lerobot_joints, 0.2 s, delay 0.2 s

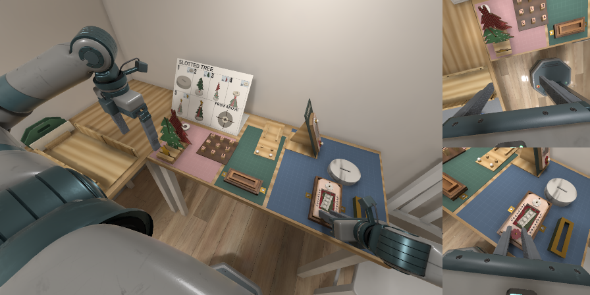R joints 70 52 -108 134 -158 60 71, 506 -163 42, 50 29 -81, 51 -86 0, 27. L joints -14 80 34 139 99 -111 46, 325 460 263, 0 0 -100, 0 -100 0, 128. Torso joints 749. Base. Camera 120 41 669, 56 33 -76, 51 -86 0
{"right_j1.pos": 69.9, "right_j2.pos": 52.3, "right_j3.pos": -108.0, "right_j4.pos": 133.9, "right_j5.pos": -158.1, "right_j6.pos": 59.8, "right_j7.pos": 71.2, "right_grip.pos": 21, "left_j1.pos": -13.9, "left_j2.pos": 79.8, "left_j3.pos": 34.1, "left_j4.pos": 139.0, "left_j5.pos": 98.7, "left_j6.pos": -110.5, "left_j7.pos": 46.4, "left_grip.pos": 100, "t1.pos": 749.3, "forward.pos": 0.0, "left.pos": 0.0, "turn_left.pos": 0.0}

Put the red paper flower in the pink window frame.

{"right_j1.pos": 70.2, "right_j2.pos": 52.3, "right_j3.pos": -108.0, "right_j4.pos": 134.2, "right_j5.pos": -157.7, "right_j6.pos": 60.0, "right_j7.pos": 71.2, "right_grip.pos": 30, "left_j1.pos": -13.9, "left_j2.pos": 79.8, "left_j3.pos": 34.1, "left_j4.pos": 139.0, "left_j5.pos": 98.7, "left_j6.pos": -110.5, "left_j7.pos": 46.4, "left_grip.pos": 100, "t1.pos": 749.4, "forward.pos": -0.1, "left.pos": 0.1, "turn_left.pos": 0.0}
